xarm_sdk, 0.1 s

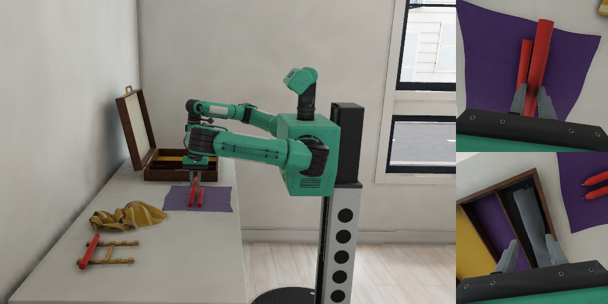R 544 -385 176, 1 0 -100, 17 99 1, 48. L 519 -65 86, 2 0 -100, 100 1 2, 20. Base. Camera 405 1667 686, -2 -97 -25, -100 1 2
right.set_servo_cartesian([543.6, -385.1, 176.0, 179.7, 0.4, 170.3])
right.set_gripper_position(374)
left.set_servo_cartesian([519.0, -64.7, 86.1, 179.1, -0.3, 90.5])
left.set_gripper_position(156)
base.move(0.0, 0.0, 0.0)

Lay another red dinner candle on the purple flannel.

right.set_servo_cartesian([543.5, -384.8, 176.2, 179.7, 0.4, 170.3])
left.set_servo_cartesian([514.3, -88.1, 67.1, 179.3, 0.2, 90.5])
left.set_gripper_position(142)
base.move(0.0, -0.2, 0.0)
